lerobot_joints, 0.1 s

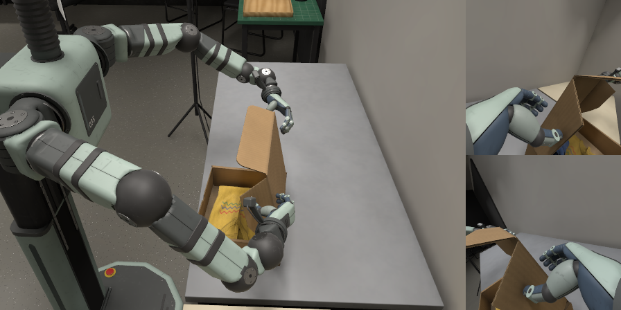R joints 96 30 16 62 -63 -33 12, 552 -126 1027, -42 82 -40, 90 44 -3, 50, tips 13 8 104, 18 71 105, 3 70 105, -10 71 103. L joints 82 46 55 56 -29 -57 -15, 575 206 1020, -34 -84 -42, -92 40 -5, 46, tips 13 -11 105, 18 -68 105, 4 -69 105, -11 -69 102. Torso joints 825. Base. Camera 505 -791 1702, -4 78 -63, 100 5 0
{"right_j1.pos": 95.9, "right_j2.pos": 29.5, "right_j3.pos": 16.2, "right_j4.pos": 62.0, "right_j5.pos": -63.3, "right_j6.pos": -32.9, "right_j7.pos": 11.8, "right_grip.pos": 61, "right_thumb_x.pos": 12.9, "right_thumb_y.pos": 8.4, "right_thumb_z.pos": 104.4, "right_index_x.pos": 18.1, "right_index_y.pos": 70.6, "right_index_z.pos": 105.1, "right_middle_x.pos": 3.5, "right_middle_y.pos": 70.5, "right_middle_z.pos": 105.2, "right_ring_x.pos": -10.4, "right_ring_y.pos": 71.1, "right_ring_z.pos": 102.6, "left_j1.pos": 82.4, "left_j2.pos": 45.7, "left_j3.pos": 55.5, "left_j4.pos": 56.2, "left_j5.pos": -29.5, "left_j6.pos": -56.9, "left_j7.pos": -15.4, "left_grip.pos": 57, "left_thumb_x.pos": 12.6, "left_thumb_y.pos": -10.6, "left_thumb_z.pos": 104.5, "left_index_x.pos": 17.8, "left_index_y.pos": -68.3, "left_index_z.pos": 105.3, "left_middle_x.pos": 3.6, "left_middle_y.pos": -69.4, "left_middle_z.pos": 105.2, "left_ring_x.pos": -10.6, "left_ring_y.pos": -69.1, "left_ring_z.pos": 101.9, "t1.pos": 824.8, "forward.pos": 0.0, "left.pos": 0.0, "turn_left.pos": 0.0}

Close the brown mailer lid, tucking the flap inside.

{"right_j1.pos": 97.1, "right_j2.pos": 29.8, "right_j3.pos": 15.3, "right_j4.pos": 63.9, "right_j5.pos": -62.4, "right_j6.pos": -31.8, "right_j7.pos": 12.1, "right_grip.pos": 61, "right_thumb_x.pos": 12.9, "right_thumb_y.pos": 9.4, "right_thumb_z.pos": 105.0, "right_index_x.pos": 18.1, "right_index_y.pos": 69.5, "right_index_z.pos": 105.1, "right_middle_x.pos": 3.3, "right_middle_y.pos": 69.9, "right_middle_z.pos": 105.0, "right_ring_x.pos": -10.4, "right_ring_y.pos": 70.5, "right_ring_z.pos": 102.1, "left_j1.pos": 81.4, "left_j2.pos": 43.7, "left_j3.pos": 57.2, "left_j4.pos": 53.1, "left_j5.pos": -28.5, "left_j6.pos": -59.5, "left_j7.pos": -13.9, "left_grip.pos": 56, "left_thumb_x.pos": 12.6, "left_thumb_y.pos": -10.8, "left_thumb_z.pos": 104.5, "left_index_x.pos": 17.9, "left_index_y.pos": -67.8, "left_index_z.pos": 105.3, "left_middle_x.pos": 3.6, "left_middle_y.pos": -68.4, "left_middle_z.pos": 105.1, "left_ring_x.pos": -10.6, "left_ring_y.pos": -68.8, "left_ring_z.pos": 101.9, "t1.pos": 824.8, "forward.pos": 0.0, "left.pos": 0.1, "turn_left.pos": 0.0}
